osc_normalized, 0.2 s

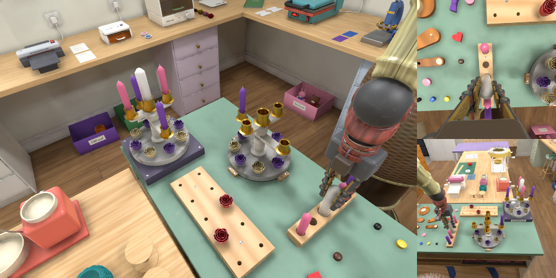R 303 425 107, 1 1 -100, 78 -63 0, 26. Camera 468 812 639, 25 -67 -70, -96 -28 -7

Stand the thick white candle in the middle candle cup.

[0.050, -0.023, 0.191, 0.000, 0.000, 0.000, 0.72]
